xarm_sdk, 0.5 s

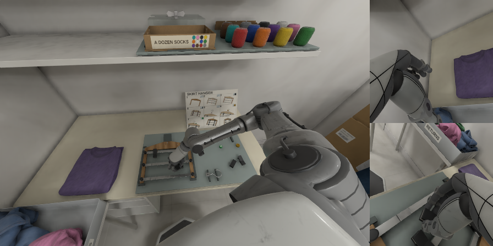R 425 -155 832, -1 0 -100, -4 100 0, 19, tips 16 33 134, 26 68 135, 6 69 135, -12 47 60. L 496 450 1171, 0 0 -100, -100 0 0, 104, tips 9 10 133, 25 -112 135, 6 -113 135, -11 -113 131. Base. Head -29 46. Camera 125 -38 1535, 61 -33 -72, -48 -88 0
right.set_servo_cartesian([425.4, -154.7, 831.8, 179.8, -0.6, -177.5])
right.set_gripper_position(153)
right.move_thumb(15.8, 33.5, 134.0)
right.move_index(25.5, 68.1, 135.2)
right.move_middle(6.5, 68.6, 134.7)
right.move_ring(-11.5, 47.1, 60.0)
left.set_servo_cartesian([495.8, 449.6, 1171.3, 179.9, 0.0, -90.0])
left.set_gripper_position(850)
left.move_thumb(8.8, 9.9, 133.1)
left.move_index(24.9, -112.5, 134.8)
left.move_middle(6.5, -112.6, 135.3)
left.move_ring(-11.4, -113.3, 131.3)
base.move(0.0, 0.0, 0.0)
head.move(-28.6, 45.7)

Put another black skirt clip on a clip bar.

right.set_servo_cartesian([488.9, -55.0, 829.9, 179.8, 0.0, -194.9])
right.set_gripper_position(32)
right.move_thumb(16.3, 54.5, 127.0)
right.move_index(23.9, 57.8, 132.0)
right.move_middle(6.1, 59.9, 131.3)
right.move_ring(-11.1, 46.4, 60.4)
left.set_servo_cartesian([495.7, 450.0, 1171.2, 179.9, -0.1, -90.0])
base.move(-0.1, 0.0, 0.0)
